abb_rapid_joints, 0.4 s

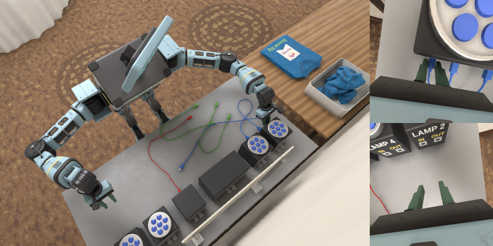R joints 134 74 -87 103 87 -85 29, 545 -441 160, 34 1 -94, 0 -100 -1, 36. L joints 113 54 -74 64 78 -74 9, 680 487 54, 35 0 -93, 0 -100 0, 19. Torso joints 310. Base. Camera 917 -229 1233, -40 26 -88, 61 79 -4
T_ROB_R: MoveAbsJ [134.5,73.8,-87.4,102.5,86.7,-84.9,29.1], vmax, fine, tool0;
T_ROB_R: g_MoveTo 35.8;
T_ROB_L: MoveAbsJ [112.9,53.7,-73.7,63.5,77.6,-73.7,8.9], vmax, fine, tool0;
T_ROB_L: g_MoveTo 18.6;
Set_torso [309.6];
Set_base [0.0,0.0,0.0];

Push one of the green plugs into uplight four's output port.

T_ROB_L: MoveAbsJ [113.0,53.7,-73.6,63.6,77.7,-73.9,8.7], vmax, fine, tool0;
T_ROB_L: g_MoveTo 35.8;
Set_base [-0.1,0.0,0.0];
